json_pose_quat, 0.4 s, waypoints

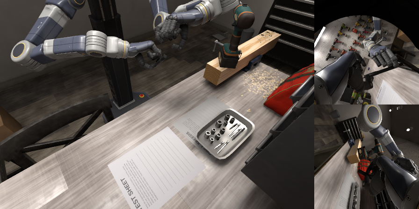R 497 -71 200, 59 39 -71, -13 91 39, 0, tips 17 37 106, 19 58 108, 6 44 64, -10 42 57, -22 42 52. L 542 -73 298, 12 -60 -79, 58 69 -44, 17, tips 16 -24 106, 17 -70 107, 6 -43 74, -10 -40 66, -21 -39 60. Camera 917 -413 573, -52 42 -75, 62 78 0
{"right": {"position": [0.497, -0.071, 0.200], "rotation": [0.318, 0.005, 0.924, 0.212], "gripper": 0.000, "thumb": [0.017, 0.037, 0.106], "index": [0.019, 0.058, 0.108], "middle": [0.006, 0.044, 0.064], "ring": [-0.010, 0.042, 0.057], "little": [-0.022, 0.042, 0.052]}, "left": {"position": [0.542, -0.073, 0.298], "rotation": [0.155, 0.272, 0.906, -0.287], "gripper": 0.017, "thumb": [0.016, -0.024, 0.106], "index": [0.017, -0.070, 0.107], "middle": [0.006, -0.043, 0.074], "ring": [-0.010, -0.040, 0.066], "little": [-0.021, -0.039, 0.060]}}

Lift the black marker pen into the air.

{"right": {"position": [0.489, -0.065, 0.206], "rotation": [0.328, -0.029, 0.918, 0.220], "thumb": [0.021, 0.058, 0.092], "index": [0.023, 0.038, 0.093], "middle": [0.006, 0.045, 0.064], "ring": [-0.010, 0.043, 0.056]}, "left": {"position": [0.543, -0.075, 0.296], "rotation": [0.159, 0.290, 0.898, -0.290], "thumb": [0.017, -0.024, 0.106], "index": [0.017, -0.069, 0.108]}}
